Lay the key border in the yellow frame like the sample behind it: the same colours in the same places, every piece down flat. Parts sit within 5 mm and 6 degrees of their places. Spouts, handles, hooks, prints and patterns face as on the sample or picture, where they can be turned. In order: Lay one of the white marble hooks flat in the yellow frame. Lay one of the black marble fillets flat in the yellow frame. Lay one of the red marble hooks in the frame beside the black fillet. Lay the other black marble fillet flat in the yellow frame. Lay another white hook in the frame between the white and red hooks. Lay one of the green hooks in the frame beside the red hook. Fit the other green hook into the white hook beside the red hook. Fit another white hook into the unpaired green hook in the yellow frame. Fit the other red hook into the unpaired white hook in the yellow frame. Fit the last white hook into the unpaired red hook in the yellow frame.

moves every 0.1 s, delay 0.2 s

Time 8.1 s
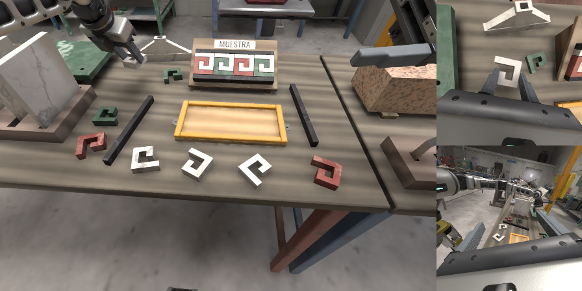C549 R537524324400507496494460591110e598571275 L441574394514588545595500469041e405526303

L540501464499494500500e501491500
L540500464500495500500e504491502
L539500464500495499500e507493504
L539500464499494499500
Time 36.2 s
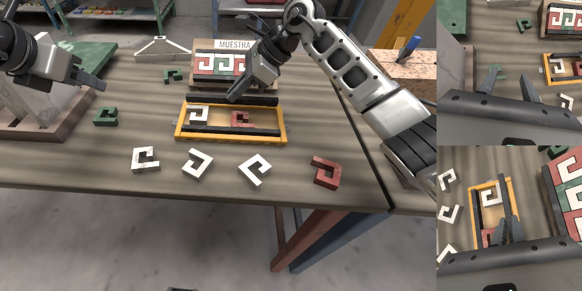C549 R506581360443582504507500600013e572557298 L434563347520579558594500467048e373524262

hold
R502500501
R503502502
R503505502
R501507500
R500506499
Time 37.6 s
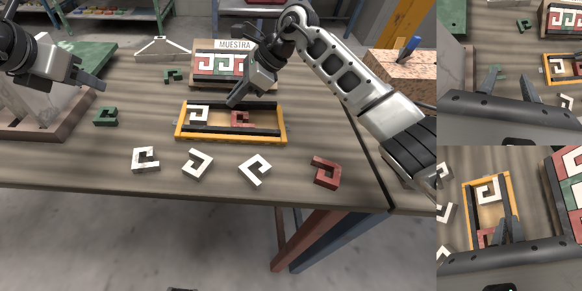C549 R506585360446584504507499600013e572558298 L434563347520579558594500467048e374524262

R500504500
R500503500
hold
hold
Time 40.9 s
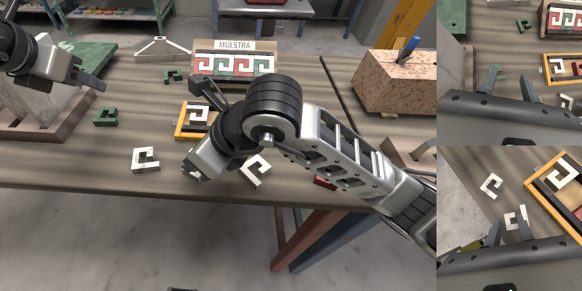C549 R486583313451582530552500586033e574576285 L434563347520579558594500467048e373524262

R496511502
R498511501
R500509500
R500505500
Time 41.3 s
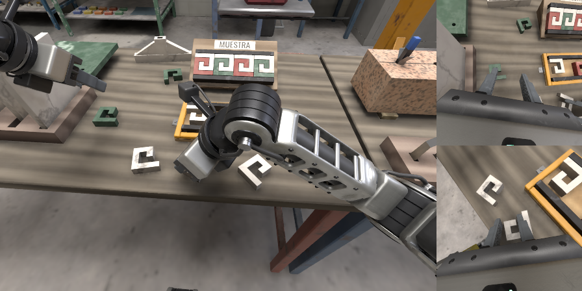C549 R482588315451582530552500585033e571578285 L434563347520579558594500467048e374524262

R500502500
hold
R500500500500500500467
hold
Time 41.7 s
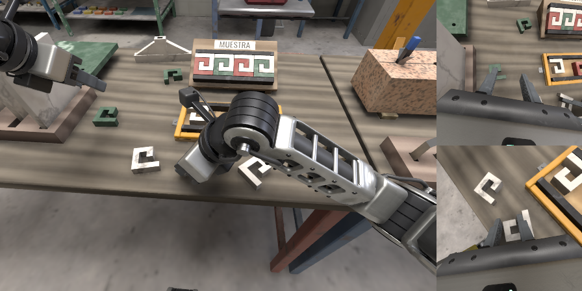C549 R482590315451582530552500585033e571579284 L434563347520579558594500467048e374524262

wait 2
R500498500
R500489500
R500476501
R503463507500497500500
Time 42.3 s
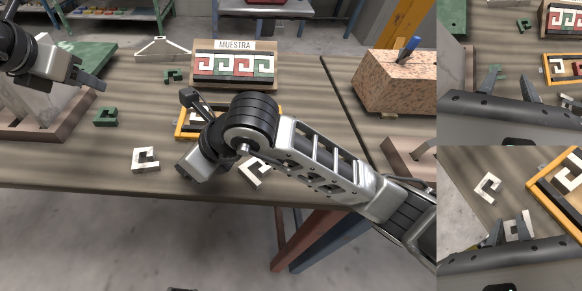C549 R482589315451582530552500585027e571578285 L434563347520579558594500467048e373524262

R507458515500493500500
R513470528500488500500
R517486539500484500500e508483509
R519495545500482500500
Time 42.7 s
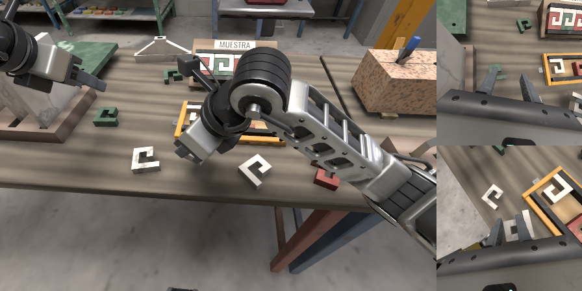C549 R484576319450582528548500588027e570572290 L434563347520579558594500467048e374524262

R519497545500481500500
R520500544501482500500
R518504539501484500500
R512514525501489500500
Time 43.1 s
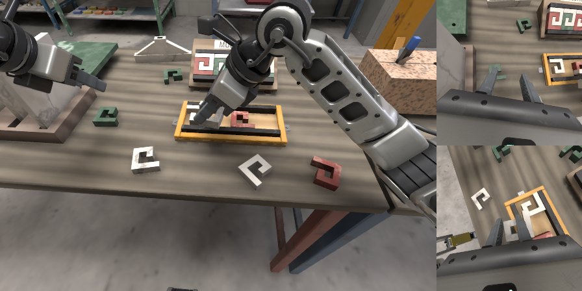C549 R491572336444582513524501597027e573564294 L434563347520579558594500467048e373524262

R505522510
R501521502
R500514500
R500507500
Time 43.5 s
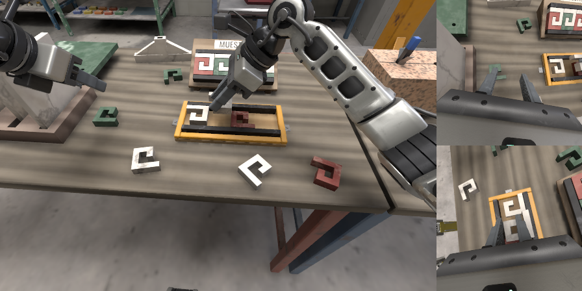C549 R497579348443582504508500600027e572562295 L434563347520579558594500467048e373524262

hold
hold
hold
hold
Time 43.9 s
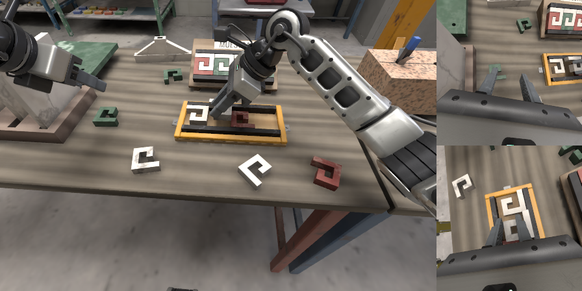C549 R497581348443582505508500600027e573563295 L434563347520579558594500467048e374524262

R500501500500499500500
R499502500
R499503500
R500504500
R500507500
R500510500
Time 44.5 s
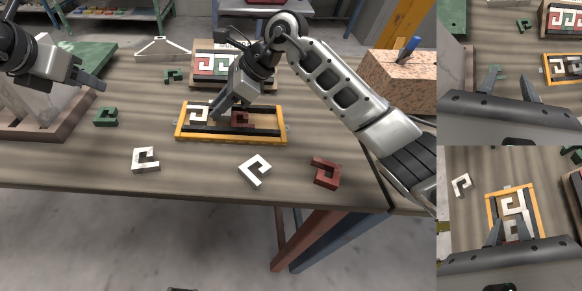C549 R496583348443582504507500600027e572563295 L434563347520579558594500467048e374524262

R500510500
R500508500
R500505500
hold
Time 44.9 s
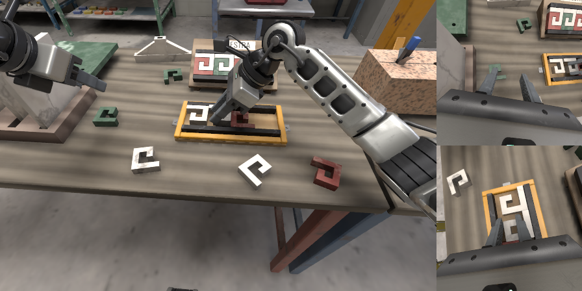C549 R496586348443582504507500600027e572565294 L434563347520579558594500467048e373524262

hold
R500500500500500500510 L498504504500497500518
R500498500500500500506 L495510508501494500500
R500489500 L492517514502489499500
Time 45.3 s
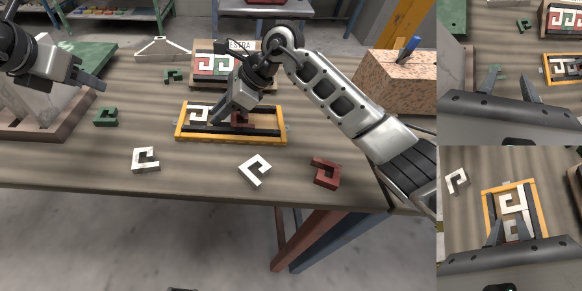C549 R496587348443582504507500600027e572565294 L434563347520579559595500468048e374524262

R502477499e498493504 L489521517503486499500
R510465499500504500500 L489522518503485500500
R520459498500510500500 L490522517503486500500
R531463496500514500500 L492521513503489500500
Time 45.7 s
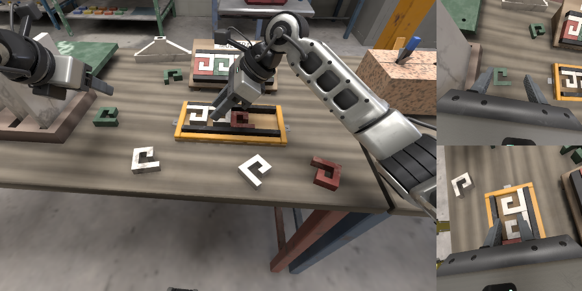C549 R497581348443582504508500600033e572564295 L430571353510577563599500484066e375525265

R537469495500517500500 L494520508502492500500
R540472495499518500500 L497515504501496500500
R541473495499518500500 L499510502
R541473495500519500500 L499506500
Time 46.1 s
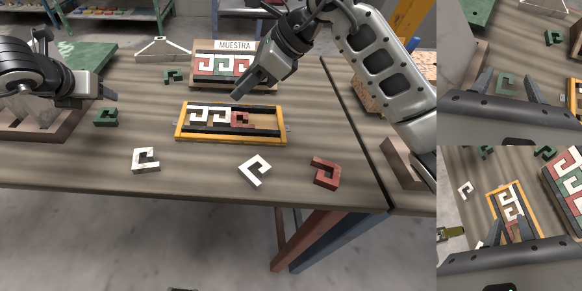C549 R511565346445582517530500596033e582560293 L427580358501575567600500499066e377527270

R541473495500519500500e523492490
R541472495500518500500e521491491
R541473495500518500500e522487490 Le501497501
R542473494500518500500e527479487
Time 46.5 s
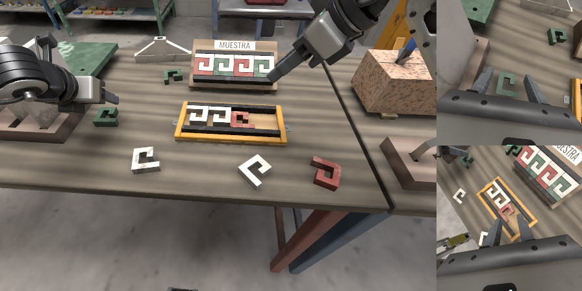C549 R529553344452582532555500584033e593556289 L426582359501574567600500499066e377527271

R542473494499518499500e529474485
R542473494499518499500e529470483 L500500500
R541473494500518500500e525473482
R542472494500519500500e523474480
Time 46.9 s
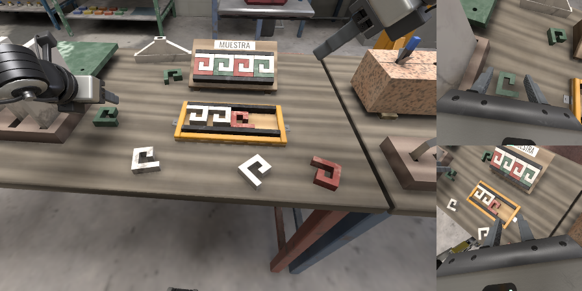C549 R547542341463582543575500566033e605548283 L426582358501574567600500499066e377526271

R542472494500519500500e519475482
R542474494500518500500e517474481
R540475494500517500500e514477482
R534477494500515500500e512478484
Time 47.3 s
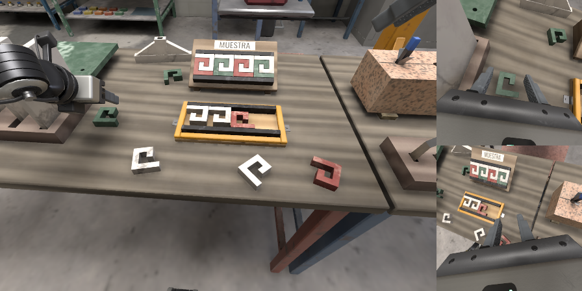C549 R565529339476582552591500542033e615536275 L427582359501574567600500499066e377526271

R528482496500512500500e507483487
R520488498500509500500
R512493498500505500500
R505496499500502500500
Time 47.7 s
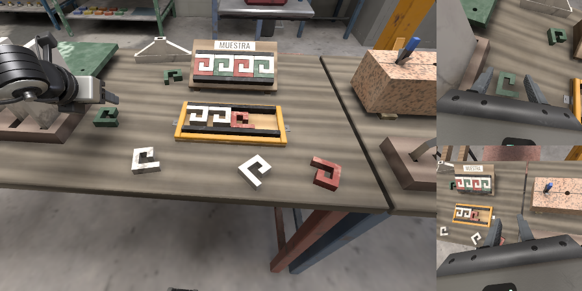C549 R580520337488582556598500521033e620526268 L427582359501574567600500499066e377526271

hold
hold
hold
hold
L500507500
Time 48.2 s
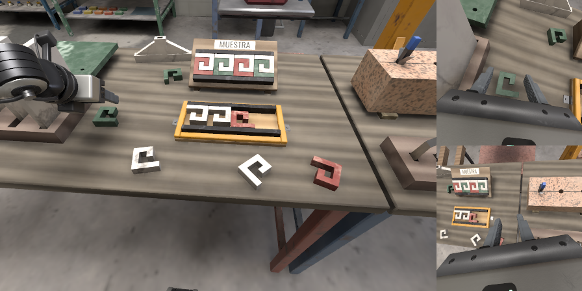C549 R581519336489582556598500519033e620526267 L427582359501574567600500499066e377526271

L500514500500499500500
L500517500
L500516500
L500511500
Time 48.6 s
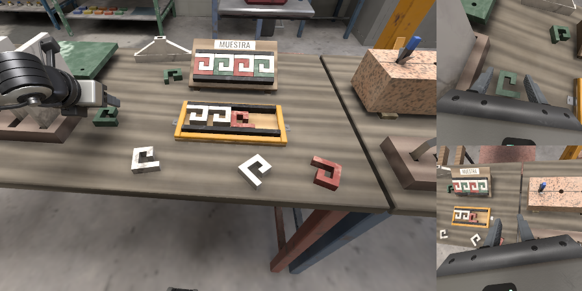C549 R581519336489582556598500519033e620526267 L427586359500574567600500500066e377528272

L500506500
hold
L500501500
L500500500500500500460
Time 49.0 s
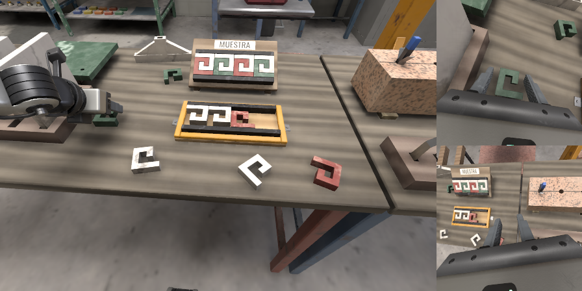C549 R581519336489582556598500520033e620526267 L426590359500574567600500500066e378529273

L500500500500500500460
L500500500500500500460
L500500500500500500490
L500498500500500500490
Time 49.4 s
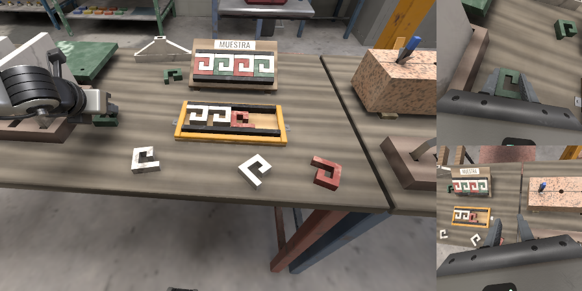C549 R581519336489582556598500520033e620526267 L426590359500574567600500500041e378529273

L500490500500500500490
L501479499
L504467495500499500500
L510460489500498500500
L519468479500497500500e501489500
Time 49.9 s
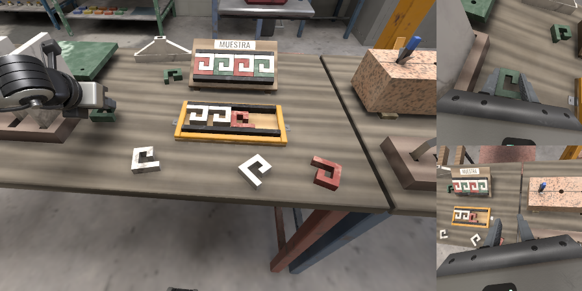C549 R581519336489582556598500520033e620526267 L427584358500574567600500500041e377528272

L525481472500495500500
L525489472500495500500
L521492477500496500500
L514495484500497500500
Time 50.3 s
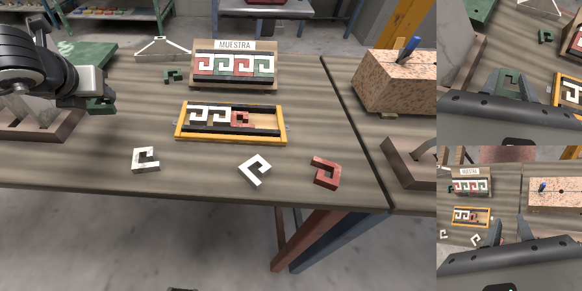C549 R581519336489582556598500520033e620526267 L435572349496574567600500506041e377524271

L508497490
L504498496500499500500
hold
L500500500
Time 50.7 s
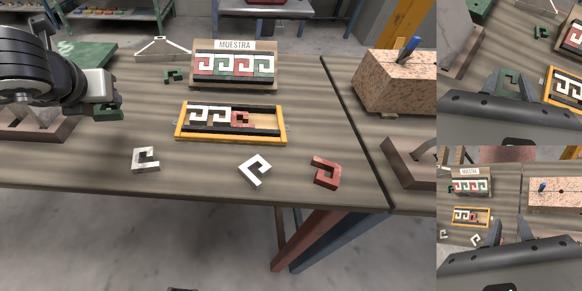C549 R581519336489582556598500520033e620526267 L441570342494574567600500510041e379523275

hold
hold
B500500504
B500500512
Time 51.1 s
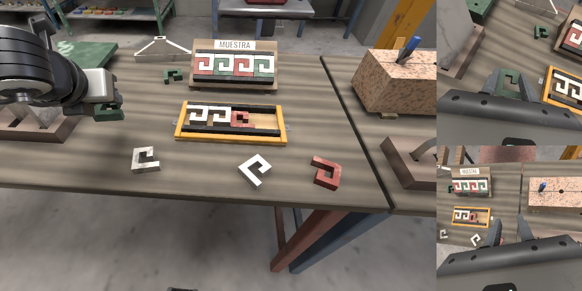C549 R581519336489582556598500520033e620526267 L441570342493574567600500510041e379523275

R500500500 B500500521
B500500530
B500500538
R499500501 L499500499 B500500545
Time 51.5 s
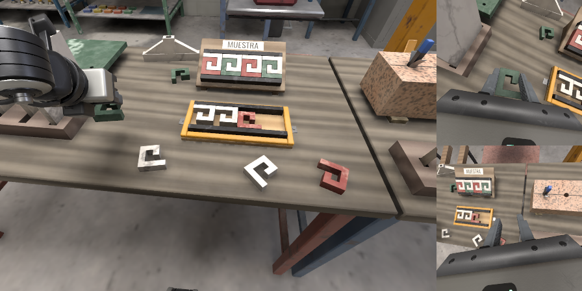C549 R581519336489582556598500520033e621526266 L441570342493574567600500510041e380523276

B500500552
B500500559
B500500565
B500500570
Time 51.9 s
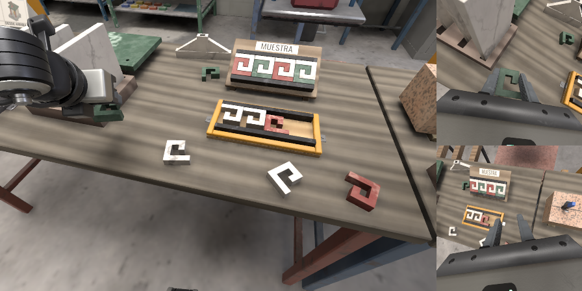C549 R581519337489582556598500520033e620526268 L440570342493574567600500510041e379523275

R499500500 B500500575
B500500578
L499500500 B500500581
B500500582
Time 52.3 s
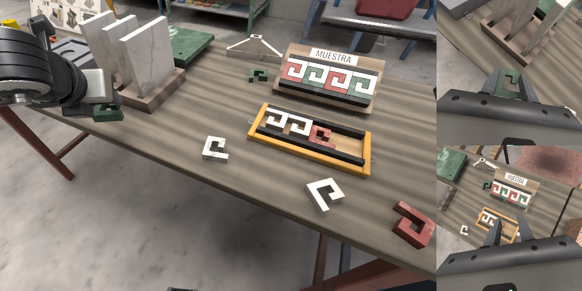C549 R580519337489582556598500520033e621526264 L440570342494574567600500510041e381523278

B500500583
B500500583
B500500582
B500500579
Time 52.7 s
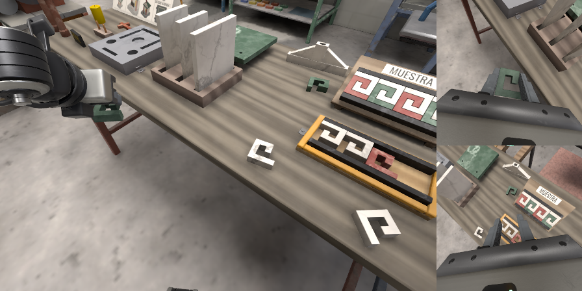C549 R580519337489582556598500520033e621526264 L440570342494574567600500510041e381523278

B500500576
B500500573
B500500569
B500500563
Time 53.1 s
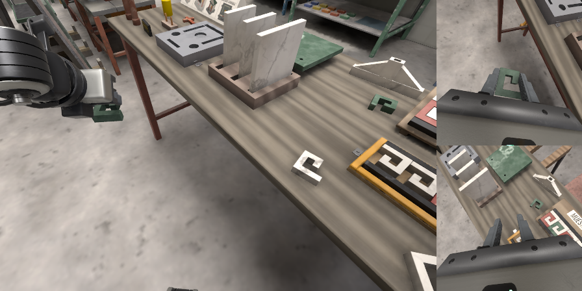C549 R580519337489582556598500520033e621526264 L440570342494574567600500510041e380523278

L501499500 B500500556
B500500549
R501500499 B500500542
B500500535
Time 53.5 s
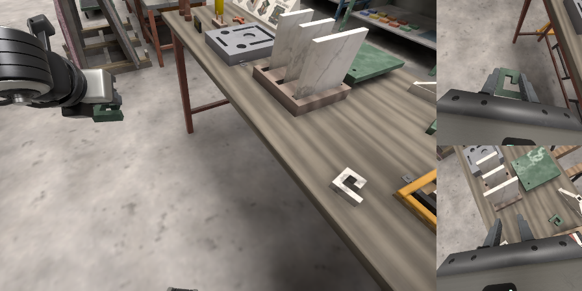C549 R580519337489582556598500519033e621526266 L440570342494574567600500510041e380523277

B500500527
R501500500 L501500500 B500500518
L501500501 B500500509
R501500499 B495500502
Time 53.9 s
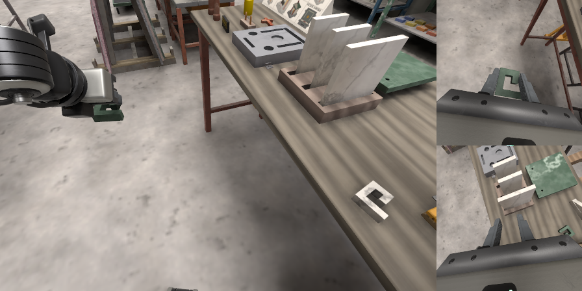C549 R581519336489582556598500519033e620526267 L440570342494574567600500510041e379523275

B484500500
B469500500
B455500500
B446500501
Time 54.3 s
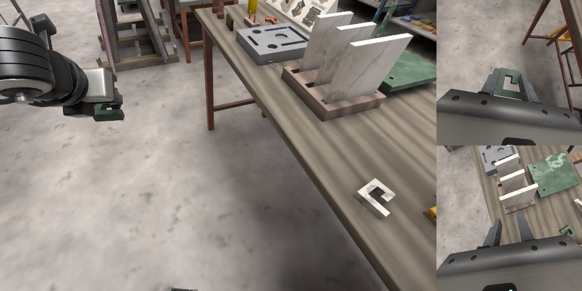C550 R581520336489582556598500520033e620526267 L441570342493574566600500510041e379523274

R500499499 B442500501
B444500501
B451500501
B463500501
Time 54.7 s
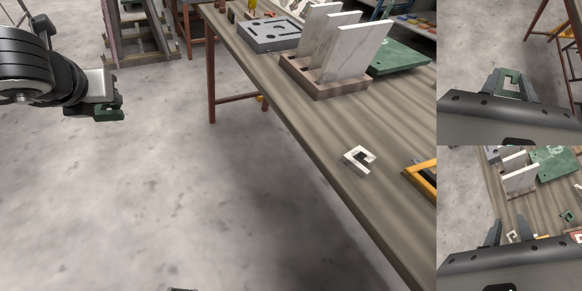C549 R581519336489582556598500519033e620526268 L441570342493574567600500510041e379523275

B477500500
hold
B500500495
B502500488
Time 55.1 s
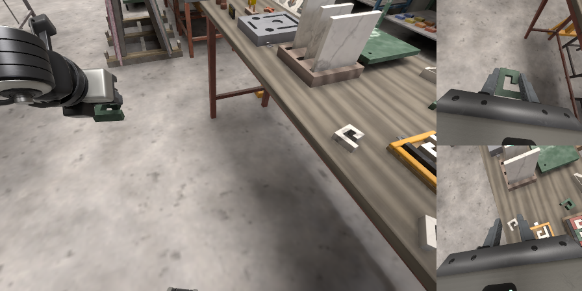C549 R581519336489582557598500519033e620526268 L441570343494574567600500510041e379523276

B501500481
B500500474
R501500500 L501500500 B499500466
B499500459
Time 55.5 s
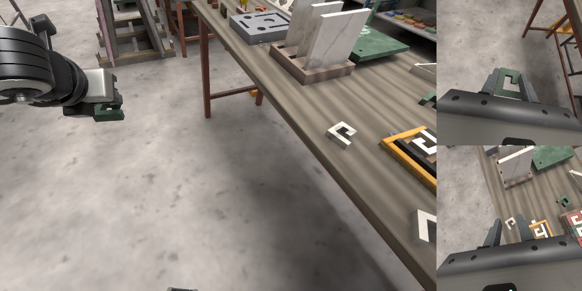C549 R581519336489582556598500520033e620526269 L441570342493574567600500510041e379523274

R501500499500501500500 L501499500 B500500453
B500500447
B500500441
R501500499 B500500436
